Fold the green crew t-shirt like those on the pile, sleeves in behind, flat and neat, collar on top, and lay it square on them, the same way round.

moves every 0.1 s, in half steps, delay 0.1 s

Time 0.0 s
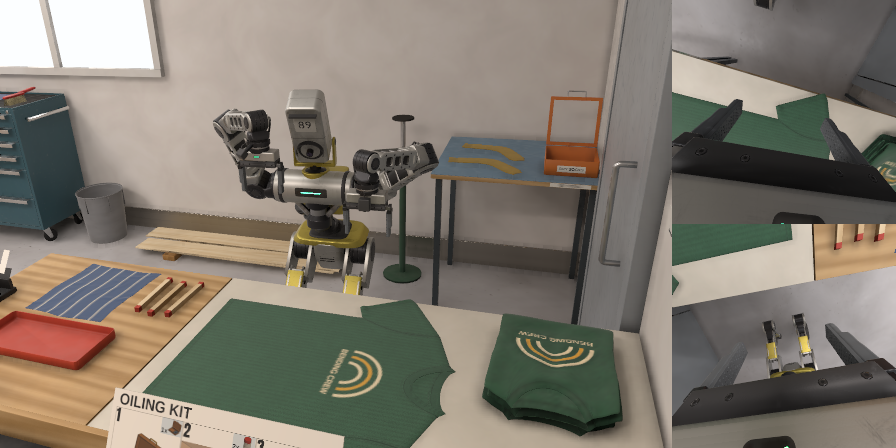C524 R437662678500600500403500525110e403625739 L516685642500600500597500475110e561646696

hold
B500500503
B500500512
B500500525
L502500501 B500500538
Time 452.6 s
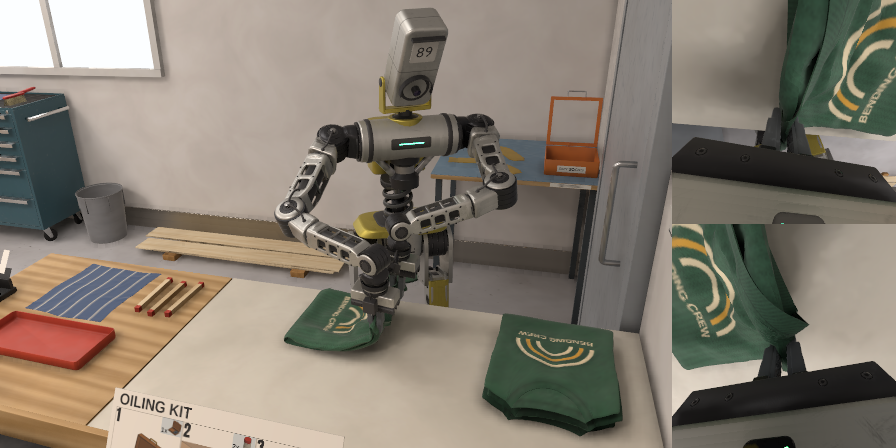C524 R518716568503599515591503459009e466656610 L535717609501600508409497540010e603645620

R497468501495500490500 L502468501495502490500
R499470502495502490500 L502470501495502490500
R499474502497502491500 L502472501497500491500
R498480499498502493500 L500478500498500493500
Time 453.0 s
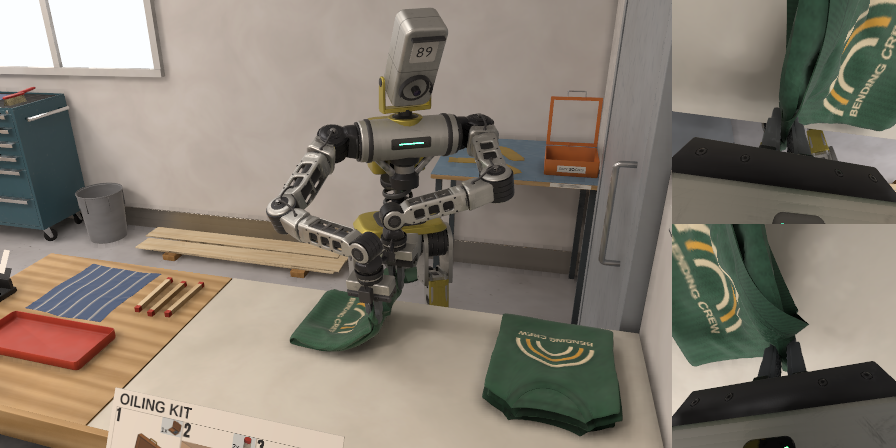C524 R518710568511599512591495459009e460654612 L535710609508600504409505541010e600640619

R500486500 L500486500499502496500
R500492500499500497500
hold
L500500500
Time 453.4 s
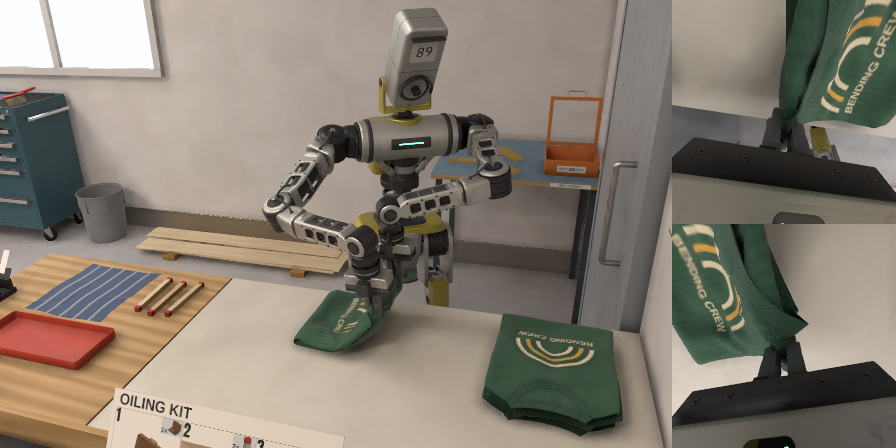C524 R518706568514598511590492458009e458654613 L535707609511599503410509542010e598638619

hold
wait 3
R500496500 L500496500
R500492500500502500500 L500490500498502499500
R498482499498506499500 L502482501499504497500
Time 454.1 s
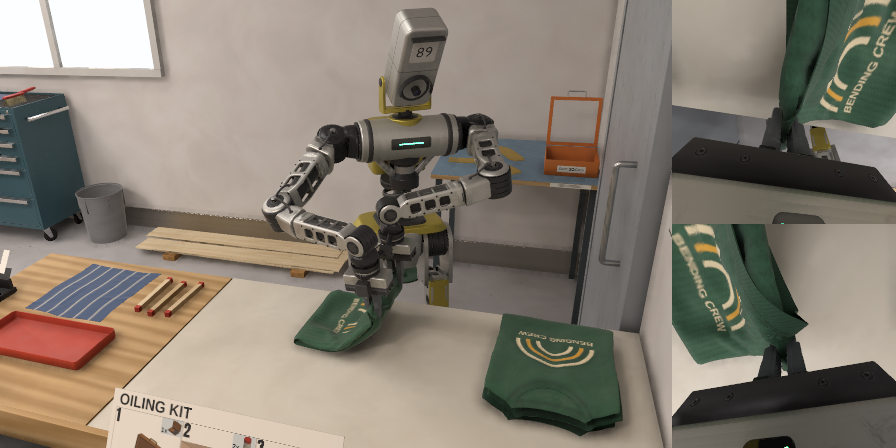C524 R518706568514598511591491458009e458653613 L535706609511599503410509542010e598637619

R498474499499506497500 L503474499499506497500
R497464501499508497500 L503464499499508497500
R497456501499510497500 L507456498499510497500
R497448503497512497500 L511446497497512497500
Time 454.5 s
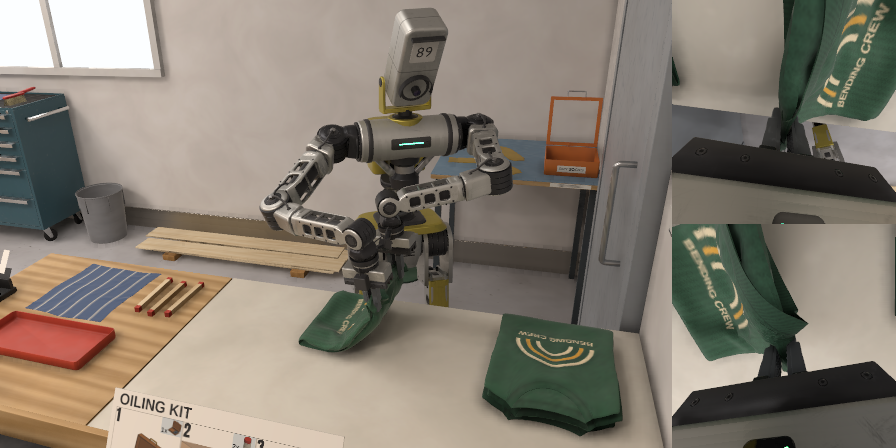C524 R517701569516598509588490454009e456652613 L535701609513599502412510546010e599634618

R499442504497514497500 L514440494497514495500
R500440506497516497500 L519440493497514495500
R500442506497516495500 L521442494497514495500
R502446507497516495500 L523444493497516497500
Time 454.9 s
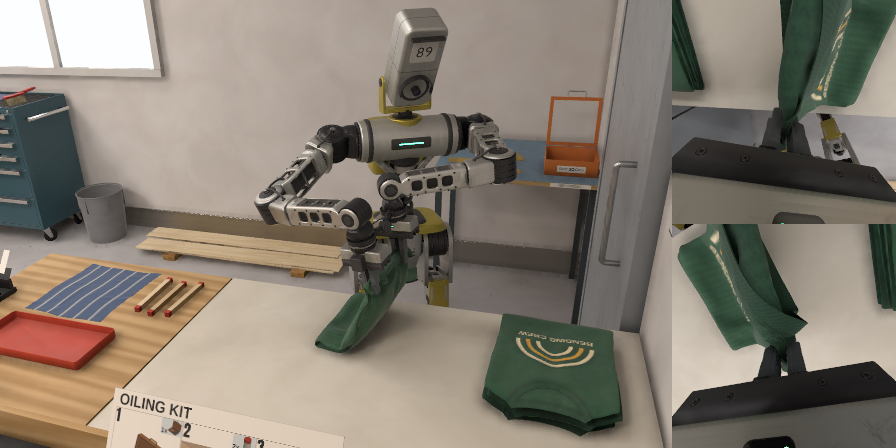C524 R517689569518598505583487446009e453648613 L538689608515599498417514553010e601627618

R502448507497516497500 L526448492497516495500
R504452508497516497500 L528452490497516495500
R506456508497516497500 L530454491499518496500
R514456509499518497500 L537456491499522497500
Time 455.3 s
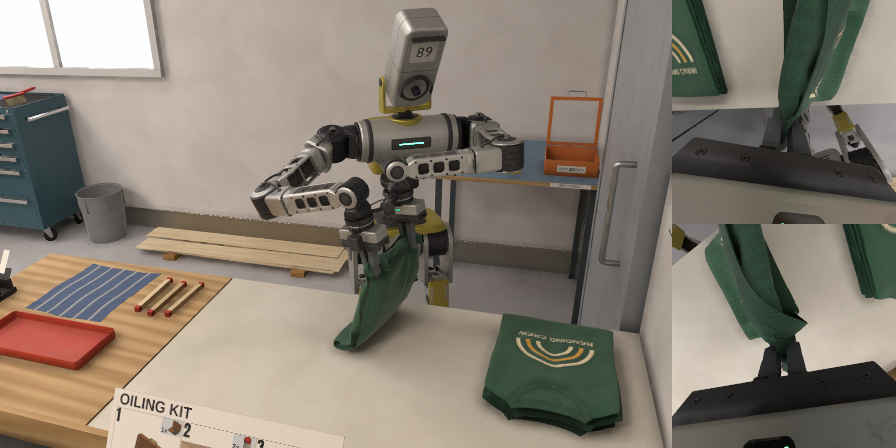C524 R518678571522598500576483437009e451645614 L544678606518598494424517562010e606620618

R522458509498520499500 L548458488499526497500
R532458510498520499500 L559458485499526497500
R540458513498520499500 L566458483501526498500
R550460516496520499500 L573460482501526498500
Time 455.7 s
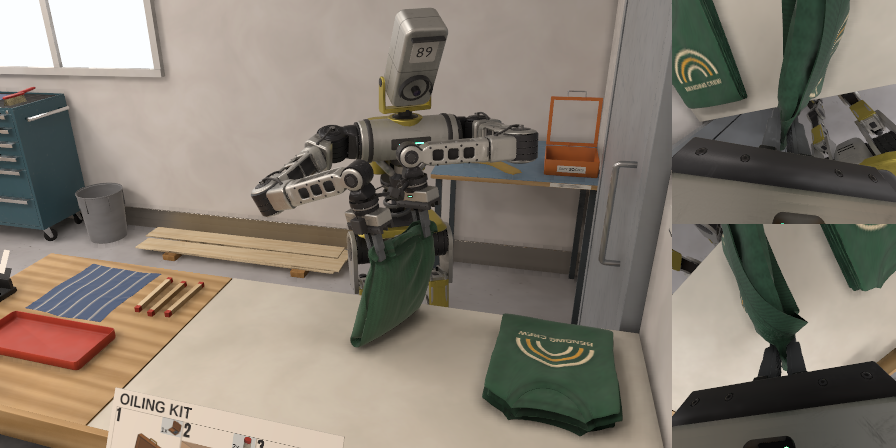C524 R522669573522597495566481427009e453642612 L553668604518598490436519575009e615614620

R556462516496518499500e535478476 L579462481501526498500
R560466517499518497500e535468476 L584466481499526497500
R562470518499520497500e541470476 L584470481499526497500
R562476518498520499500 L584476481499526497500
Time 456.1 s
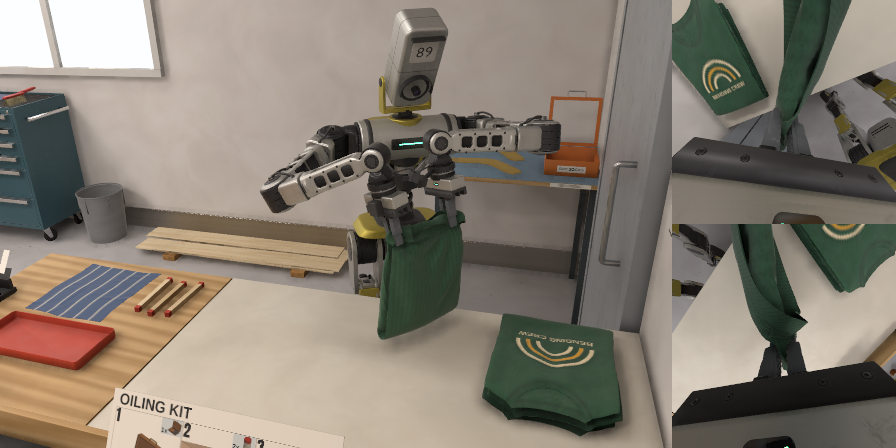C524 R533660576522597490555479419009e460637606 L570660600517598487452520585009e631611625

R562480518498520499500e547476479 L581480482499526497500
R561486520499518497500e542466482 L579486483501526498500
R560490522496516499500e545476485 L574490484501526498500
R562494524498514499500e555488486 L574494486499524497500
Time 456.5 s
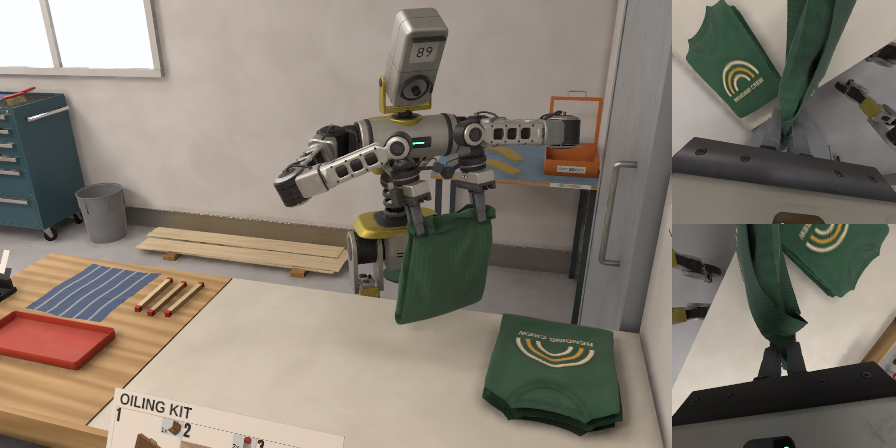C524 R547656581521597486543478413009e470631602 L588656596515597483469521593009e645611634

R565494525498512499500 L573494488498524499500
R569496528498510499500 L575496490500524500500
R571496529498510499500 L577494489501524498500
R572496530496510499500 L577496489501524498500
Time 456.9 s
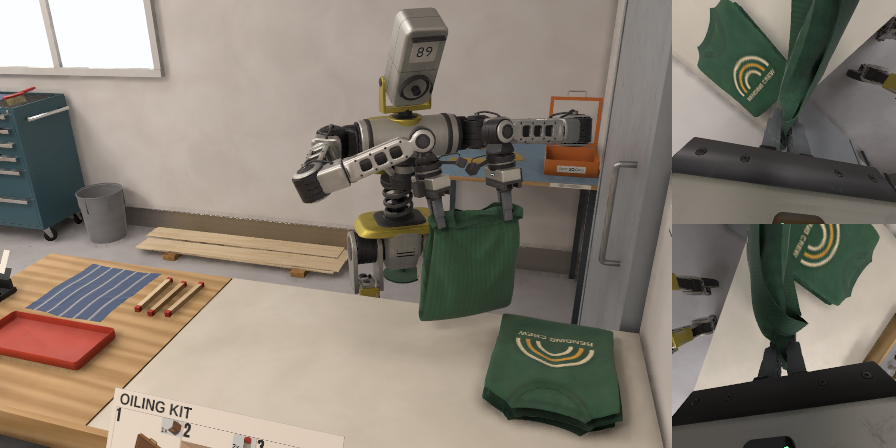C524 R561655586520596482535476409009e483629599 L604655593512597480486521597009e656613643

R573496528496512499500 L575498490501524498500
R574496526498512499500 L573498490501524498500
R572496523498510499500 L573496488500524500500
R570498518498510499500 L569498487498524499500
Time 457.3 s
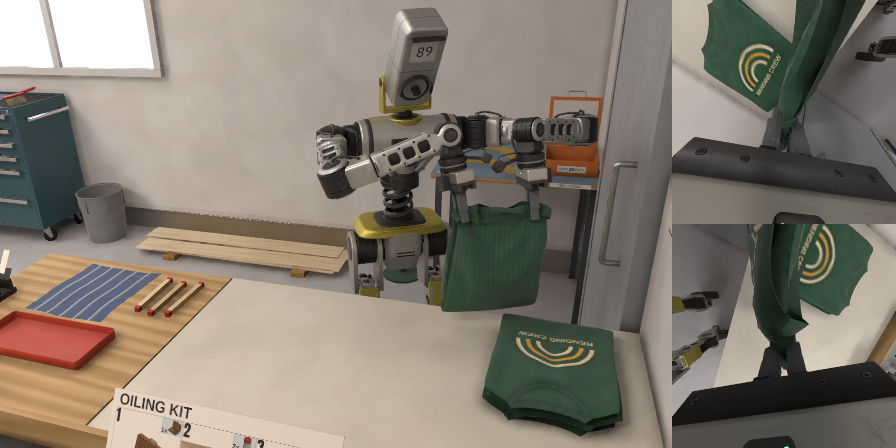C524 R576654592518596479528474407009e499626599 L620654591509597479503521598009e664615653

R567500513498510499500 L566498485499524497500
R565500508498510499500e568498518 L564500483501520498500
R562502503498508499500e565502519 L562504482500516500500
R560508503498506499500e560500522 L561508482500512500500
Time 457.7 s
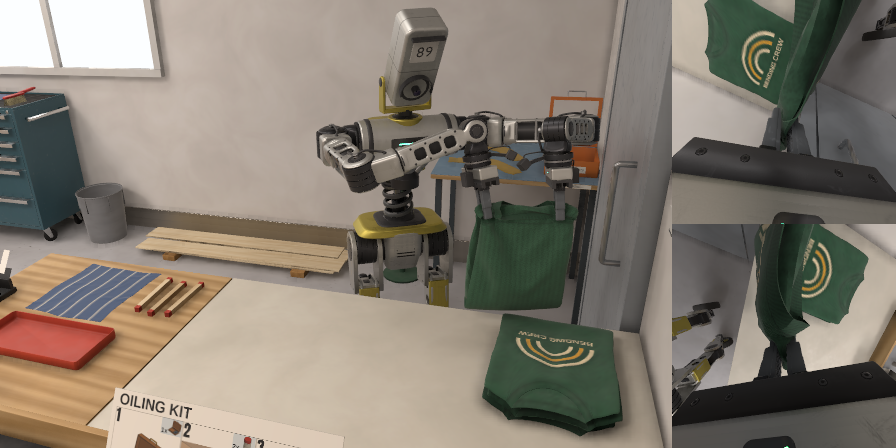C524 R591654595516596476521473406009e514624602 L634654588506597478519521596009e668618660

R559510500498506499500 L558510483499512497500
R558514497498506499500 L554516482499512497500
R556518497498506499500 L550518480500510500500
R550518495498506499500 L545518483500508500500
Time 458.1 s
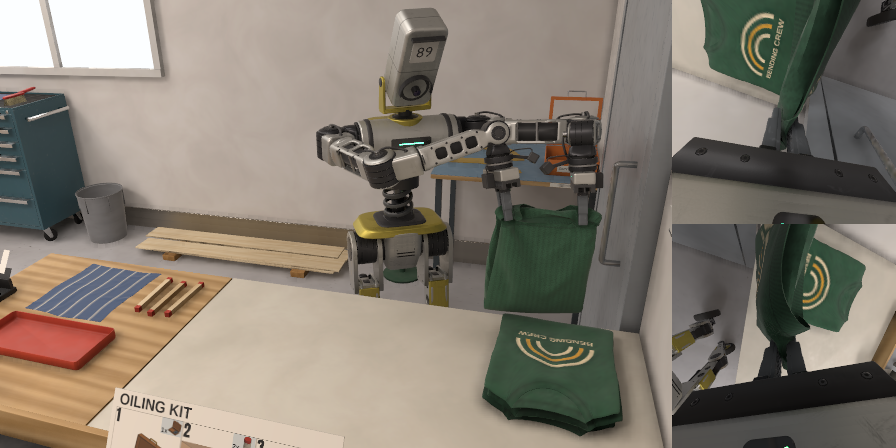C524 R604656595514596475516473405009e526623607 L647656584504597477528521594009e669619663

R542516495 L538514485498508499500
R531512495498504499500 L529512488498508499500
R525510495 L522510490500506500500
R516506497e512480508 L514506494
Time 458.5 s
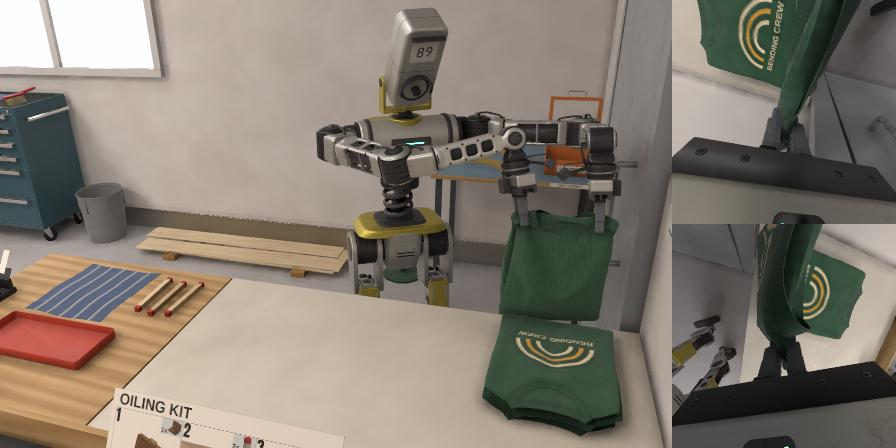C524 R613660595513595473513472405009e535623613 L655660581502597476533521592009e670621663

R509504497e499464504 L508502496
R503500497501502498500e498472499 L503500499
L501500498500502500500
hold
